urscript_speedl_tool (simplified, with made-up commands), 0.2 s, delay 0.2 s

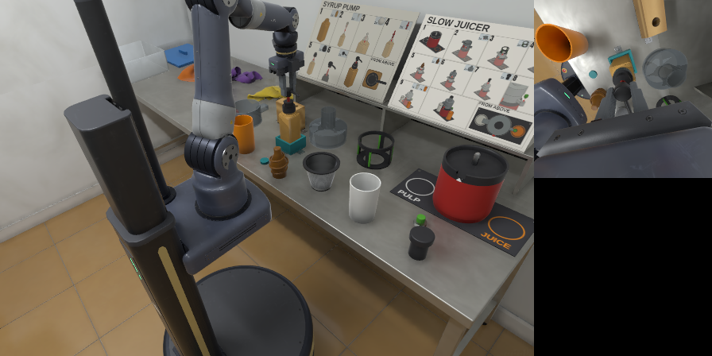R 26 499 1096, 0 100 0, 80 0 61, 28. Base. Camera 727, -6 62 78, 100 9 0

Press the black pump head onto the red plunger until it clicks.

speedl(in_tool([0.001, 0.003, -0.038, 0.00, 0.00, 0.00]), a=5)
rq_move(213)
set_base([0.000, 0.000, 0.00])
